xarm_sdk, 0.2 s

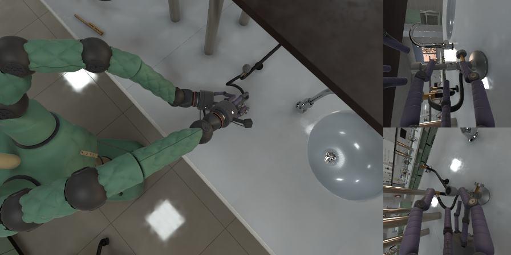R 796 267 1016, 62 62 -47, 45 -78 -44, 56. L 783 282 919, 99 -3 -14, -14 -49 -86, 56. Camera 616 -19 1826, 0 21 -98, 100 4 1
right.set_servo_cartesian([795.9, 267.4, 1016.0, -137.2, -49.9, -5.3])
right.set_gripper_position(468)
left.set_servo_cartesian([783.3, 282.3, 918.7, -99.1, -29.6, -87.5])
left.set_gripper_position(466)

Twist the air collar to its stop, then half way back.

right.set_servo_cartesian([817.1, 288.4, 1002.0, -136.6, -49.7, -5.8])
left.set_servo_cartesian([813.7, 281.1, 914.5, -99.2, -29.6, -87.4])
